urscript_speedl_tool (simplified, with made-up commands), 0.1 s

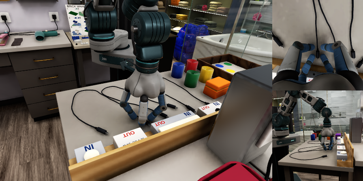R 36 339 400, 0 100 1, 100 0 -7, 33, tips 0 -26 158, 26 0 157, 0 26 157, -26 0 157. Base. Camera 360, 3 53 85, 100 -5 0

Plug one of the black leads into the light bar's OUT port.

speedl(in_tool([0.000, 0.000, 0.000, 0.00, 0.00, 0.00]), a=5)
rq_move(203)
set_thumb([0.000, 0.000, 0.000])
set_index([0.000, 0.000, 0.000])
set_middle([0.000, 0.000, 0.000])
set_ring([0.000, 0.000, 0.000])
set_base([0.000, 0.000, 0.00])
